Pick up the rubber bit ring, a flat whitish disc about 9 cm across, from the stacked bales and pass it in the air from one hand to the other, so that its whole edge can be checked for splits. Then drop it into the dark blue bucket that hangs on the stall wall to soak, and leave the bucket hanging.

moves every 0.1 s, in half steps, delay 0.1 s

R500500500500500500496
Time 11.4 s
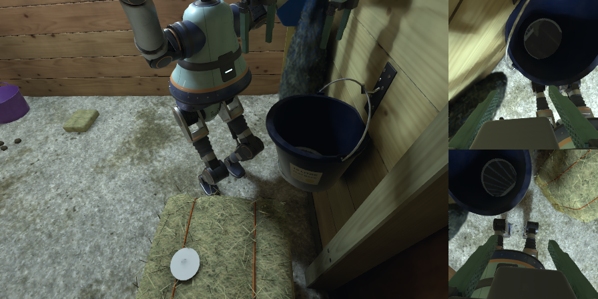C548 R512567404500600500422500438080e444520386 L579583437501600500422500437080e584537508

R495502495
R491508487498500500496
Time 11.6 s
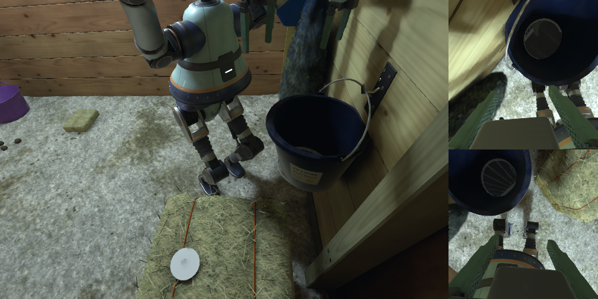C548 R512567404500600499422500438076e444520386 L579583437501600500422500437080e584537508

R478516472497502497500
R466524454495502497497
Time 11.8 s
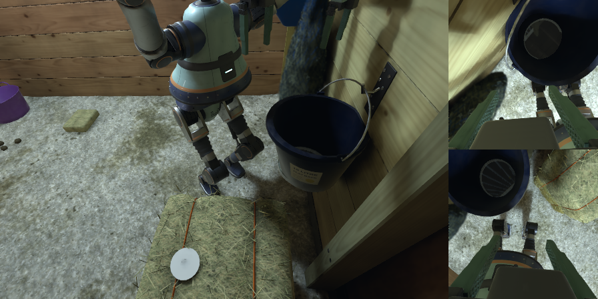C548 R510568402501600499422500438073e443520385 L579583437501600500422500437080e584537508

R456532437493502494500
R448540427491502494496e427526469
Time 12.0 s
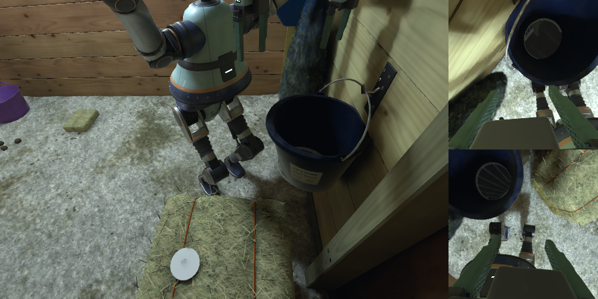C548 R506571397502600496421500439070e439522382 L579583437501600500422500437080e584537508

R443544424489502493500e424528475
R443544424489504493497e424536475
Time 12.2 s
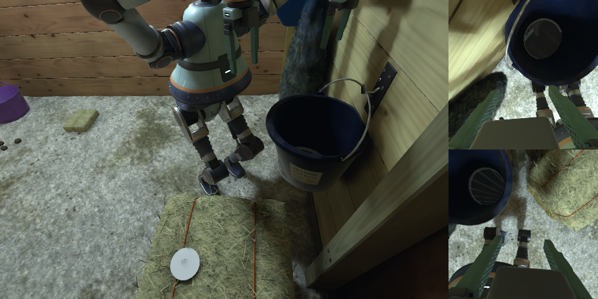C548 R500576389505600493420500439066e431525379 L579583437501600500422500437080e584537508

R445544422489504495500e427542478
R445544422491502496496e428546482
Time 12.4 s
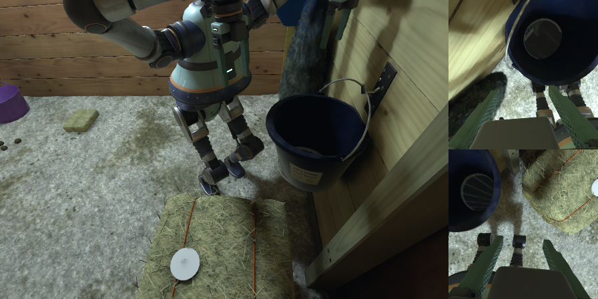C548 R494580380508599489420500441063e422529376 L579583437501600499422500437080e584536508

R445544424491502494500e431548487
R445546424489504493497
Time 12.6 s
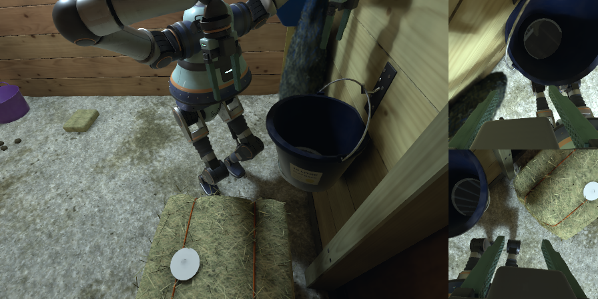C548 R488585372510599486419500441059e414534374 L579583437501600500422500437080e584537508

R445548422489504495500
R447548423489504495496
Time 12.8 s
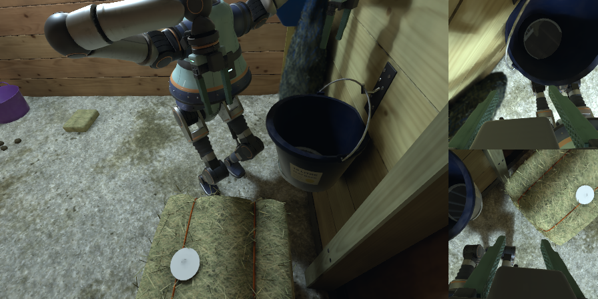C548 R482590364512598482418500442056e406540373 L579583437501600499422500437080e584536508

R449548425489504493500
R449550425489502493496
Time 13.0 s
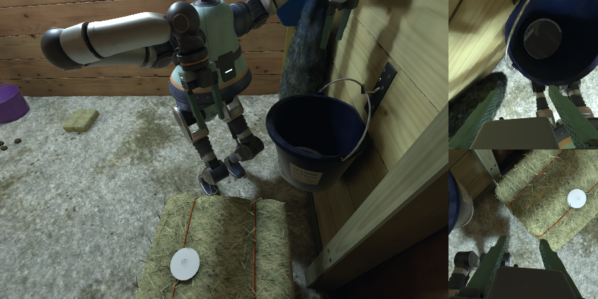C548 R477596355514596478418499443052e400547372 L579583437501600500422500437080e584537508

R449550425489502495500
R449552425489504495497
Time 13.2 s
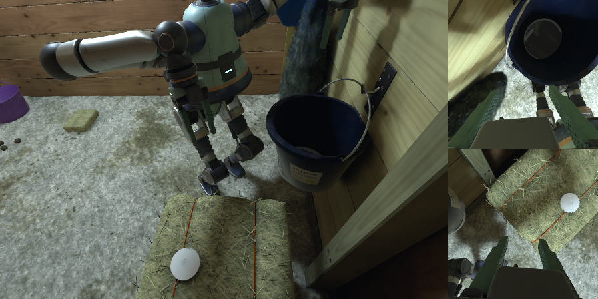C548 R471601347517595474417499444048e393554373 L579583437501600500422500437080e584537508

R451552426489504493500
R451556426489504493500
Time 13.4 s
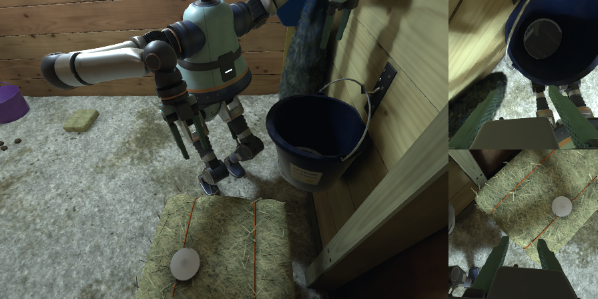C548 R466607339518594470416499445045e388560374 L579583437501600500422500437080e584537508

R453558426491502494500
R455558427491502494500
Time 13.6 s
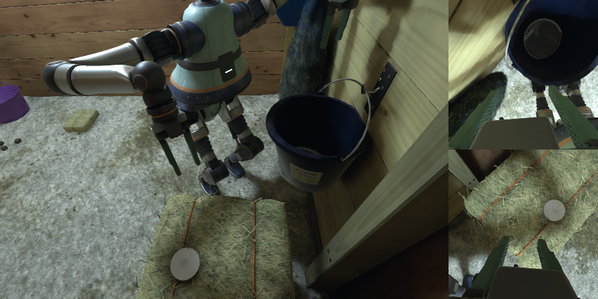C548 R460613331520592467416499446045e384566377 L579583437501600500422500437080e584537508

R456560427489504495500
R458562430489504495500
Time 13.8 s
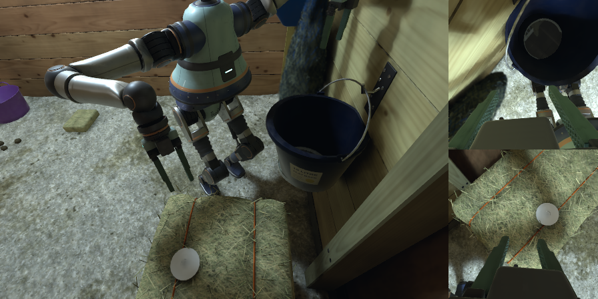C548 R456620323522591464415500447045e381570379 L579583437501600500422500437080e584537508

R460566430489504493500
R462570431489504493500
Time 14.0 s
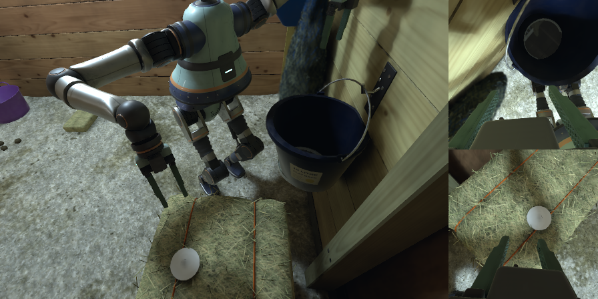C548 R451626315523589460415499448045e379572380 L579583437501600500422500437080e584537508

R466572432489502493500
R471574435489502493500
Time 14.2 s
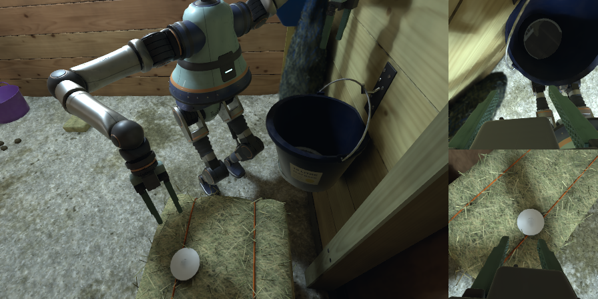C548 R447634308525587457414500449045e379574380 L579583437501600500422500437080e584537508

R478578441489502493500
R483586446493502496500e532508473 Le500500500
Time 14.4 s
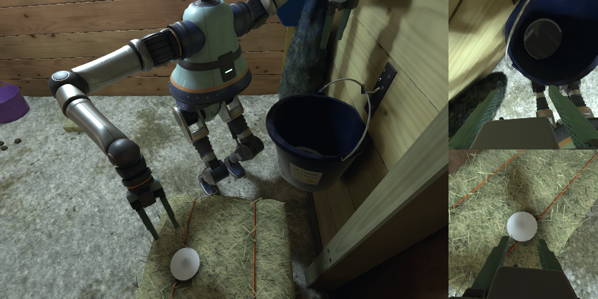C548 R444642301527584454414500450045e380574379 L579583437501600499422500437080e584537508

R490580456e539510467
R500568469e538516472 Le500500502
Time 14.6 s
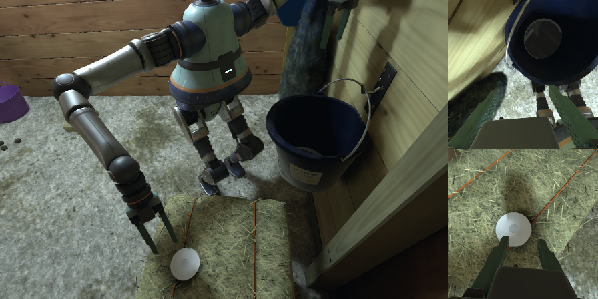C548 R442652295527583452413500450045e383574376 L579583437501600499422500437080e584537508

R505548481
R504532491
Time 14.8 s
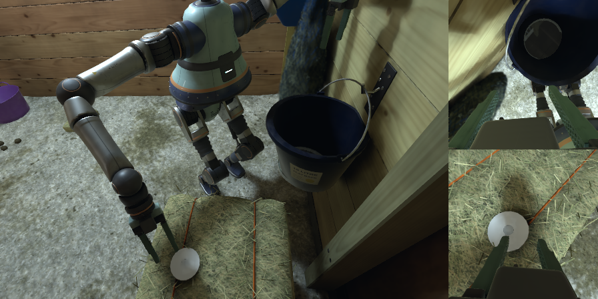C548 R442658292527583452413500450045e387576373 L579583437501600499422500437080e584537508

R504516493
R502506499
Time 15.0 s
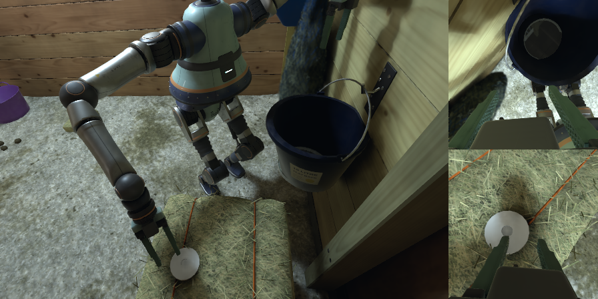C548 R443661291528583452413500450045e389577372 L579583437501600500422500437080e584536508

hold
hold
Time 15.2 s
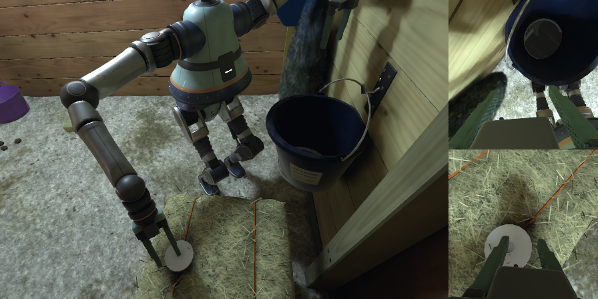C548 R443662291528583452413500450045e390577371 L579583437501600500422500437080e584536508

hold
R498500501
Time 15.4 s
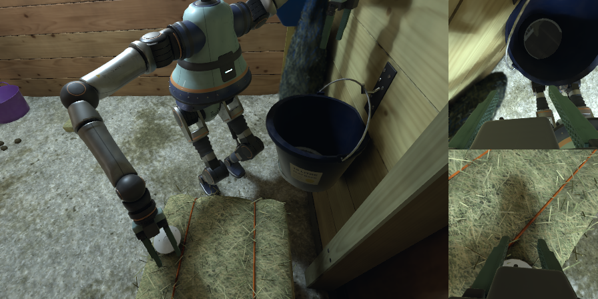C548 R443662291528583452413500450045e390577371 L579583437501600500422500437080e584536508

R492500508
R485498517
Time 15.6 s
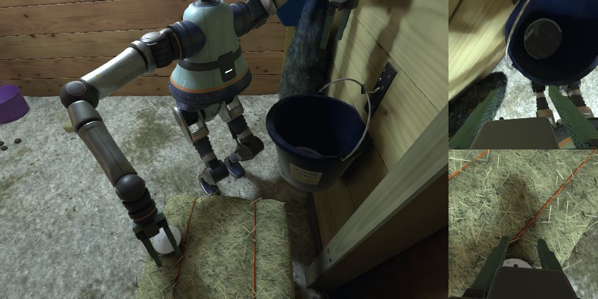C548 R442662292528583452413500450045e390577371 L579583437501600500422500437080e584536508

R470496536
R455496548500500498500
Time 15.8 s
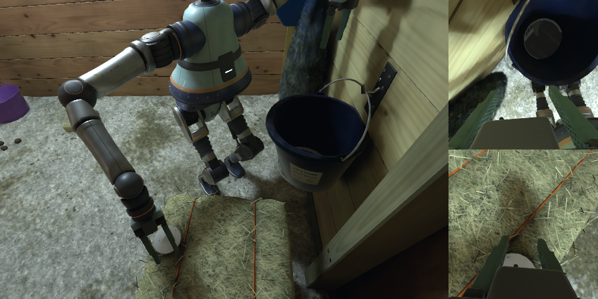C548 R440661294528583451413500450045e388577373 L579583437501600500422500437080e584536508

R452498552
R459500547
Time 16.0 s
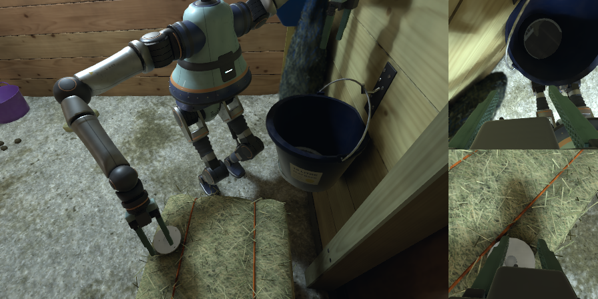C548 R435661300528583451413500451045e382577377 L579583437501600500422500437080e584536508

R471502534
R483504518
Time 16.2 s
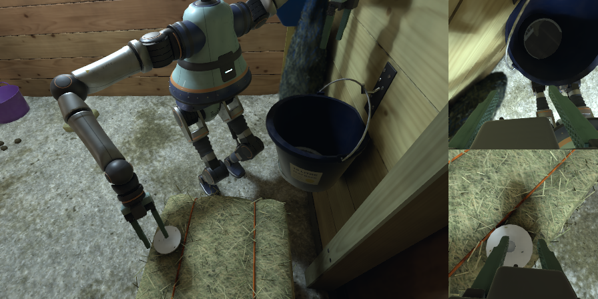C548 R431661305528583451413500450045e377578382 L579583437501600500422500437080e584536508

R492504508
hold
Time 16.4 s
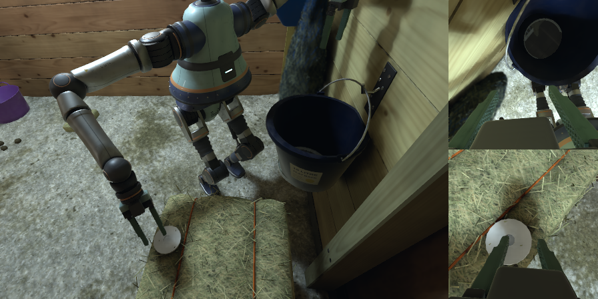C548 R430661306528583451413500450045e375578385 L579583437501600500422500437080e584536508

hold
hold
R503506497
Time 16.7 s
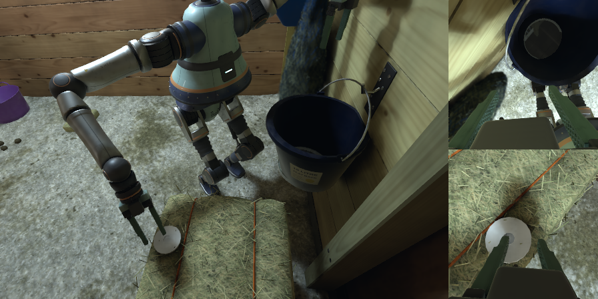C548 R429661306528583452413501450045e374578385 L579583437501600500422500437080e584536508

R504512493
R503518488500502502500
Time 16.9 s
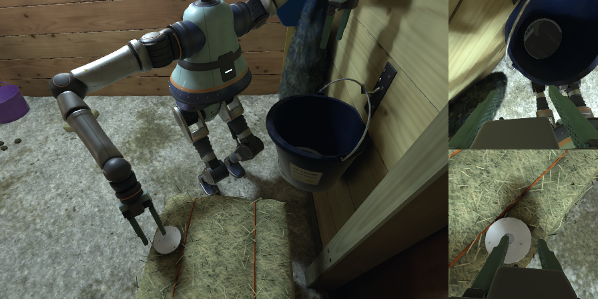C548 R430662306528583452413501450045e375578385 L579583437501600500422500437080e584536508

R503520486
R504516491
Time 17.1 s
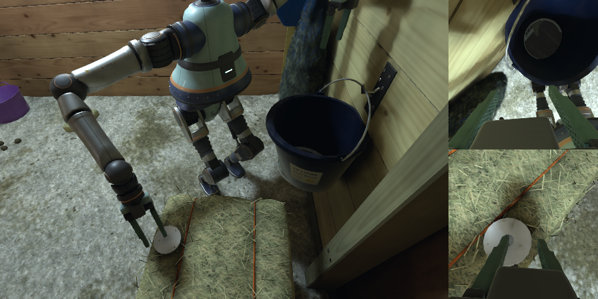C548 R430664305527583451413500451045e376578383 L579583437501600500422500437080e584536508

R501512494
R500510498
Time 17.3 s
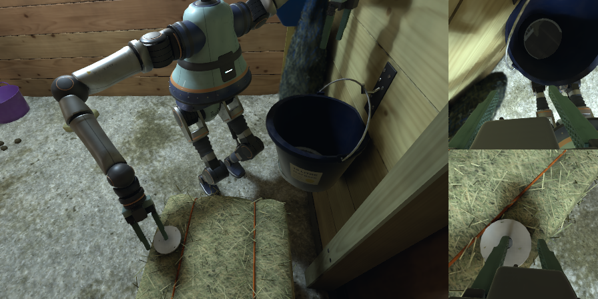C548 R430666304527583451413500451045e378578381 L579583437501600500422500437080e584536508

R500512500
R500510500
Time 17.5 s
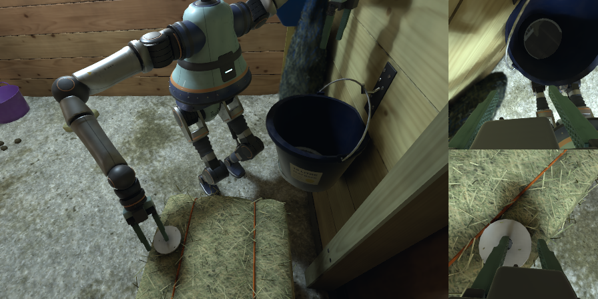C548 R430667303527583451413500451045e379578380 L579583437501600500422500437080e584536508

R500506500
hold
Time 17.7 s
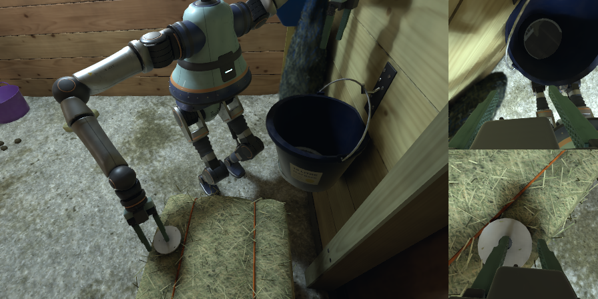C548 R430668303527583451413500451045e379578380 L579583437501600500422500437080e584536508

hold
R500502500500500500481
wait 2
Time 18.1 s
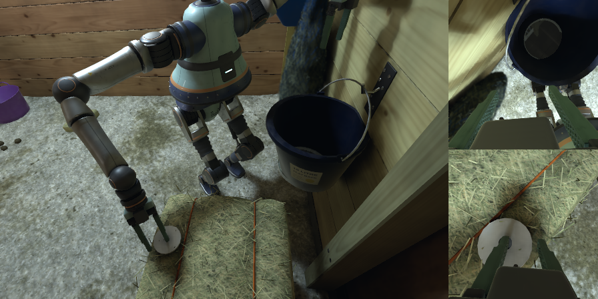C548 R430668303527583451413500451045e379578380 L579583437501600500422500437080e584536508

hold
hold
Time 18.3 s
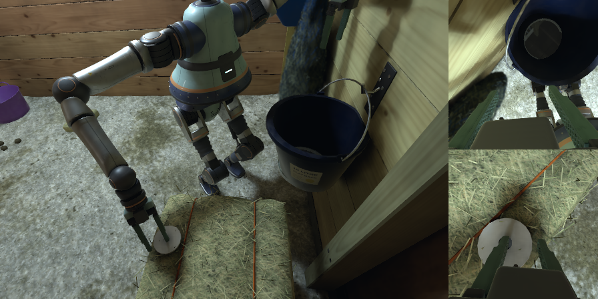C548 R430668303527583451413500451042e379578380 L579583437501600500422500437080e584536508

hold
hold
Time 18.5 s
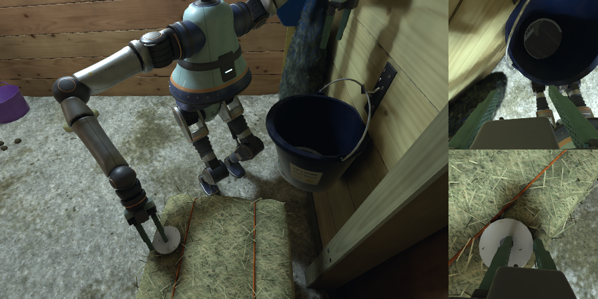C548 R431668303527583451413500451034e379578380 L579583437501600500422500437080e584536508

hold
hold
R498504500500500500490
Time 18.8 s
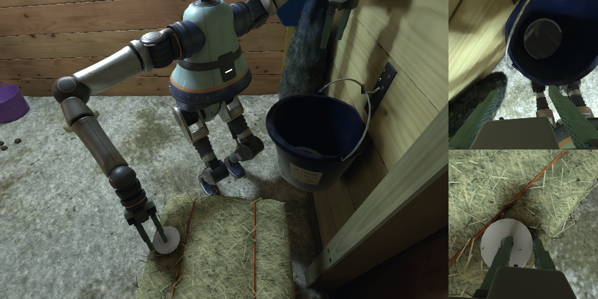C548 R431668303527583451413500451032e379578380 L579583437501600500422500437080e584536508

hold
hold
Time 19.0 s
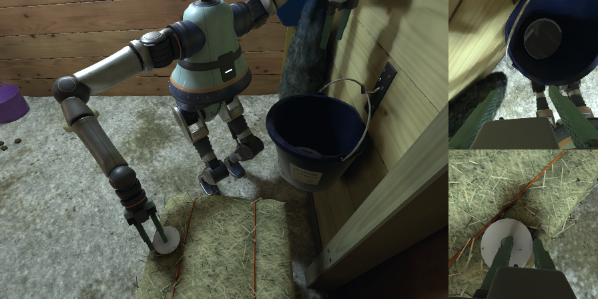C548 R431668303528583451413500451032e379578380 L579583437501600499422500437080e584536508

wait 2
R500492502 L493500494498500501495
R500478502 L484500488495500503490
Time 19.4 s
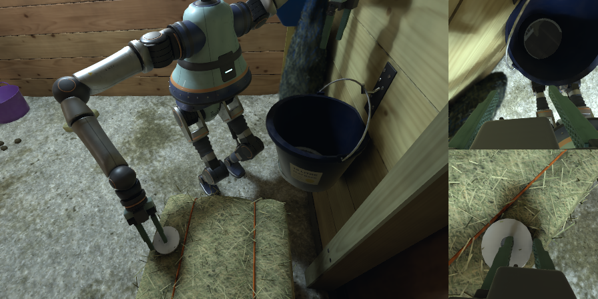C548 R431668303527583451413500451031e379578380 L579583437501600499422500437080e584536508

R508452502500500500500 L472500479493498504500
R513432507 L462498472490498508495
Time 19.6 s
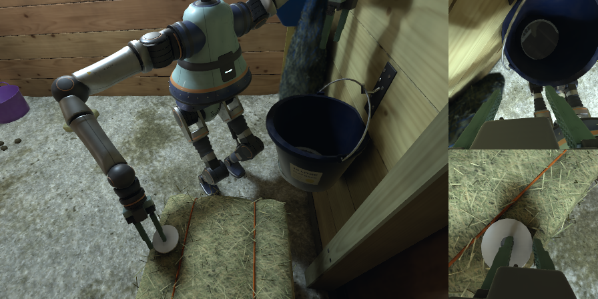C548 R430665304527583451413500451031e378578381 L577583436499600497422498437070e584537508

R525418517503498495500 L452500463487498509500
R536410528509496490500 L445500457483498510495
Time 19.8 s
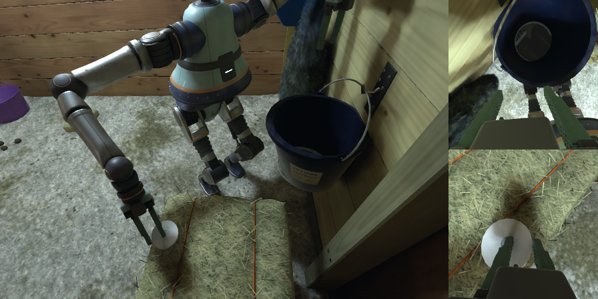C548 R432657305527583451413500451031e376578384 L572583432496600493423493437065e584536507

R547416536512496484500 L443500457483498512500e499496489
R557424545513496483500 L443500455483498512495e497494489
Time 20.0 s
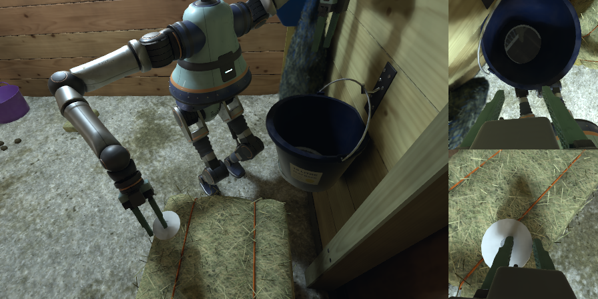C548 R436647308532583455414506450031e373577387 L566583428493599487424486437060e584536505

R565432552513496481500 L441502454483498512500e497496487
R570438557513496481500 L443502455483496512495
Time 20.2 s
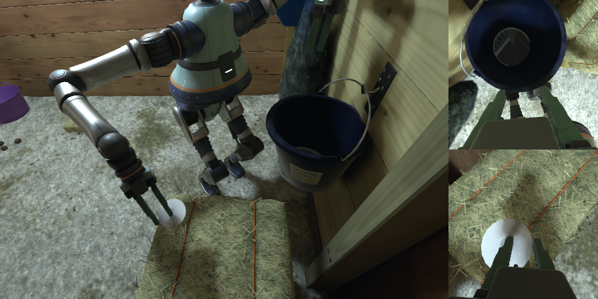C548 R443639314538583459415514449031e372577388 L559583423488597481425479437055e583536504

R570446559513496481500 L445504455483496512500
R573452562513496481500 L445504455483498512495
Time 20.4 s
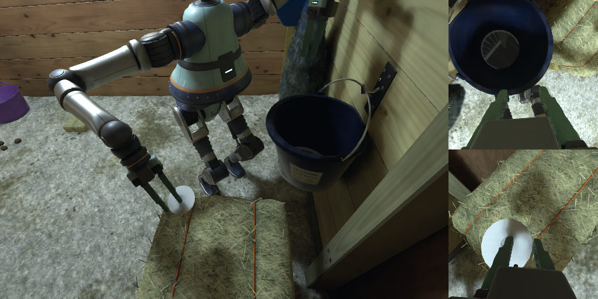C548 R451632320545582464417522449031e371577389 L553584418484595474427471438050e583535502

R575458562513496483500 L445504455483498510500
R577462563513494483500 L446506453483498510495e495498478
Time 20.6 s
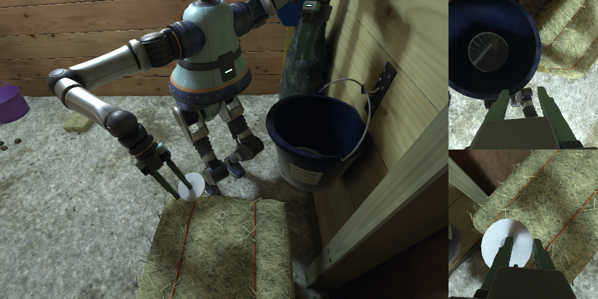C548 R458627327551580468420530449031e371577389 L547584413481593468429465439045e583536500

R580466566513494481500 L446508451483498512500e495498478
R582468568513496481500 L446508451483498512495e496500476
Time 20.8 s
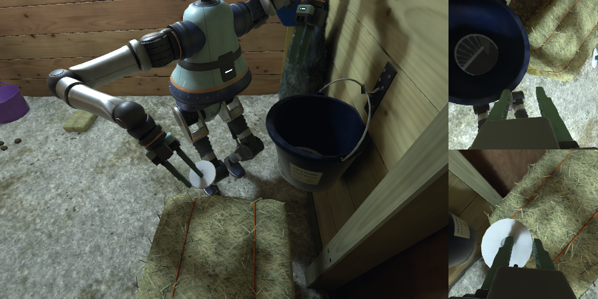C548 R467623334556578473423538449031e372577388 L541585408477590463431458441040e582536497

R580470568513496481500 L448510454483498512500e496502474
R578474567513496481500 L448512454483498512500
